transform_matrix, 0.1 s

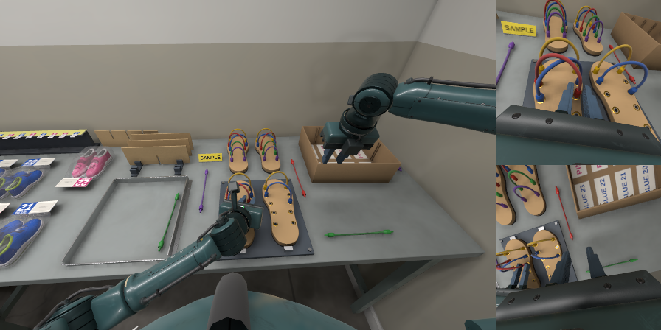R 509 -269 201, 28 -1 -96, -8 -100 -1, 30. L 494 -35 57, 83 -26 -49, -30 -95 1, 18. Base. Camera 114 -6 539, 75 -5 -66, -7 -100 0
right matrix: 0.957 -0.081 0.279 0.509 -0.080 -0.997 -0.015 -0.269 0.279 -0.008 -0.960 0.201; gripper: 0.030
left matrix: 0.468 -0.299 0.832 0.494 -0.142 -0.954 -0.263 -0.035 0.872 0.006 -0.489 0.057; gripper: 0.018
base: 0.000 0.000 0.000

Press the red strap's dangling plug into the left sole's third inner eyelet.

left matrix: 0.471 -0.300 0.830 0.494 -0.141 -0.954 -0.264 -0.035 0.871 0.008 -0.491 0.058; gripper: 0.025
